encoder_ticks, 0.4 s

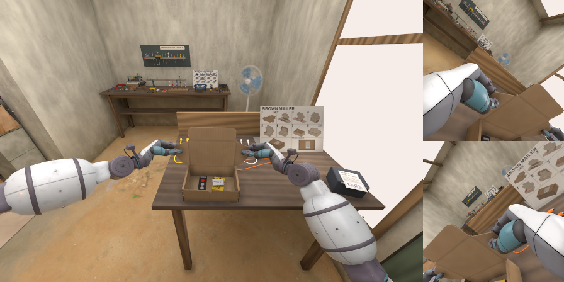R joints 46 30 -11 106 58 -39 61, 813 -161 996, 32 92 -23, 95 -32 1, 0, tips 21 51 152, 29 67 154, 6 69 154. L joints 98 60 -90 101 116 6 42, 825 158 997, 23 -95 -24, -97 -23 -2, 0, tips 22 -48 153, 32 -65 155, 6 -67 154. Torso joints 437. Base. Head 0 31. Camera 226 0 1414, 85 0 -52, 0 -100 0
2571,2389,1928,3257,2710,1600,2742,0,21,51,152,29,67,154,6,69,154,3162,2732,1021,3199,3370,2116,2529,0,22,-48,153,32,-65,155,6,-67,154,437,0,0,2048,2048,2406

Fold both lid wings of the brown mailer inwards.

2538,2326,1962,3303,2538,1582,2836,0,24,74,143,29,51,147,6,59,150,3321,2724,804,3248,3592,2277,2388,0,24,-72,143,29,-48,148,7,-60,151,437,0,0,2048,2048,2406
